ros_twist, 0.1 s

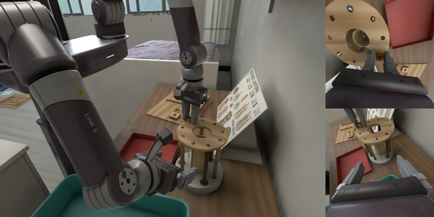R 507 -110 226, 5 82 -57, 100 -7 -1, 94. L 457 107 226, 0 0 -100, -98 21 0, 26. Base. Camera 666 -402 598, -46 72 -52, 86 51 -4

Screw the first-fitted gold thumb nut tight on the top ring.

right_twist: {linear: {x: 0.000, y: 0.000, z: 0.000}, angular: {x: 0.00, y: 0.00, z: 0.00}}
right_gripper: {position: 0.094}
left_twist: {linear: {x: 0.000, y: 0.000, z: 0.000}, angular: {x: 0.00, y: 0.00, z: -2.09}}
left_gripper: {position: 0.000}
cmd_vel: {linear: {x: 0.000, y: 0.000}, angular: {z: 0.00}}
